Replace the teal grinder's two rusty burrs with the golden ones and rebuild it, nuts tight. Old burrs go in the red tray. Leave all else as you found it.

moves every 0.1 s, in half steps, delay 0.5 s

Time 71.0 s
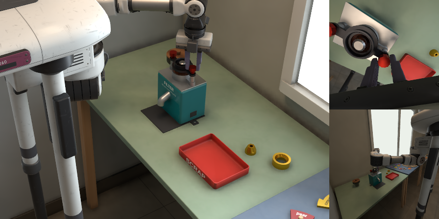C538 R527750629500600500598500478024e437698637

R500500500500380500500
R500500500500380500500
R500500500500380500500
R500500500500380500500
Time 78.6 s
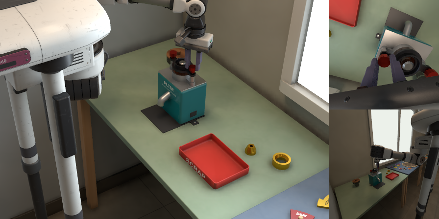C538 R527749629500600500405500530024e437685635

R500494500500470500500
hold
hold
hold
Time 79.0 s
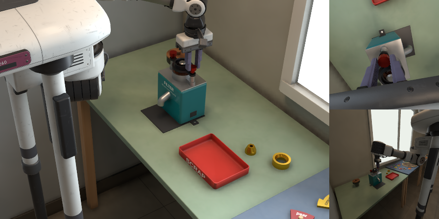C538 R527749629499600500411500454024e438679633

R500486500
R499474498500504500500
R490478482502518499500
R480494465500538500500
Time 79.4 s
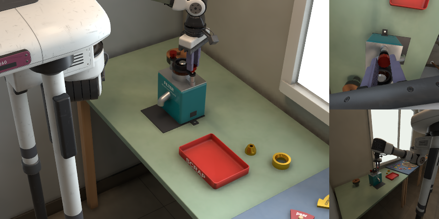C538 R527749629500600500440500420024e438676632

R467520444500566500500e470524505
R459540429500590500500
R458554428500606500500
R460558434498612501500
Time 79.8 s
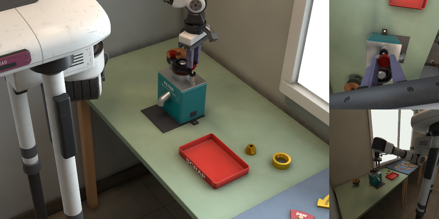C538 R527746629499600500439500420024e437675632

R464562441498612501500
R468564448500612500500
R472568453500614500500
R474572456500614500500
